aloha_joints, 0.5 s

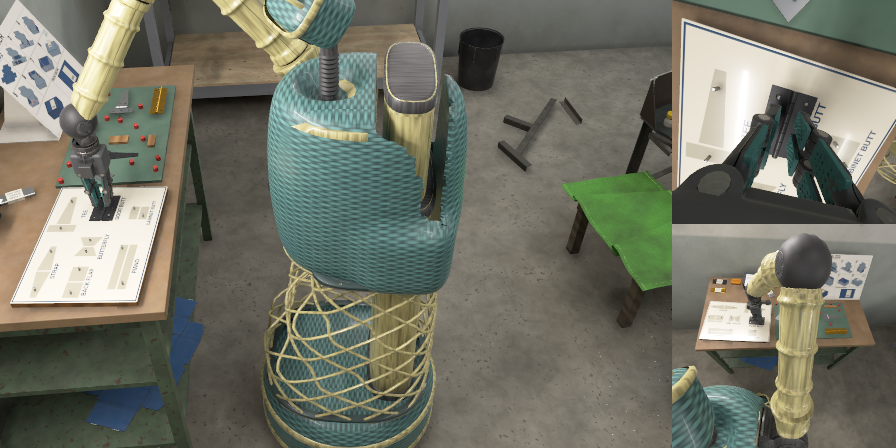R joints 145 -2 24 112 -21 -37 125, 648 -6 57, -1 0 -100, -100 -6 1, 20. Torso joints 500. Base. Camera -41 1354 1208, 4 -74 -67, -100 -5 0
[2.531, -0.035, 0.424, 1.958, -0.360, -0.643, 2.174, 0.18, 0.500, 0.000, 0.000, 0.000]

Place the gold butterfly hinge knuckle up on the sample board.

[2.510, 0.136, 0.318, 1.881, -0.446, -0.734, 2.002, 0.18, 0.501, 0.000, 0.000, 0.000]
